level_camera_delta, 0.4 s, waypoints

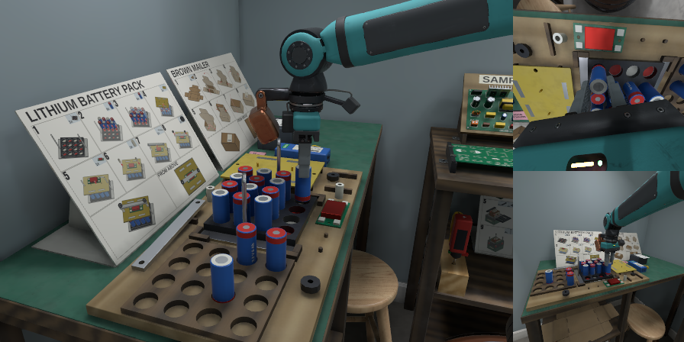R 92 303 752, 0 100 0, -7 0 -100, 31. Camera 1217, 0 38 92, 100 1 0

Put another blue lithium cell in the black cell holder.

R500519500500500500492
